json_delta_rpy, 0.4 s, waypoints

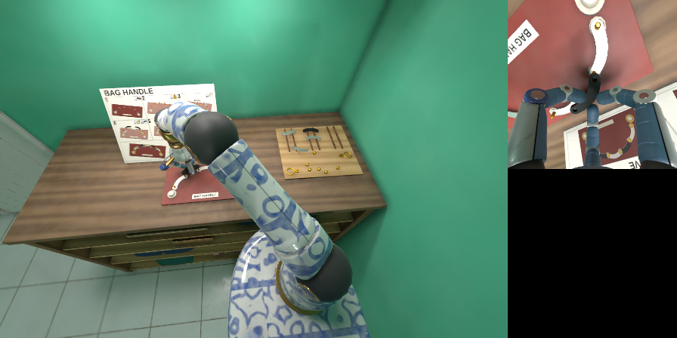R 504 358 37, 0 0 -100, 89 45 0, 16, tips 0 -19 132, 13 8 131, -12 8 132. Base. Head -6 56. Camera 11 144 711, 56 -6 -82, -10 -99 0

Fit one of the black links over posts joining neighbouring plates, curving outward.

{"arm": {"position": {"x": 0.2, "y": 0.5, "z": -9.5}, "grip": 0.01, "thumb": {"thumb_x": 0.0, "thumb_y": 4.6, "thumb_z": -2.6}, "index": {"index_x": 0.1, "index_y": -3.9, "index_z": -1.1}, "middle": {"middle_x": 0.6, "middle_y": -4.2, "middle_z": -1.8}}}
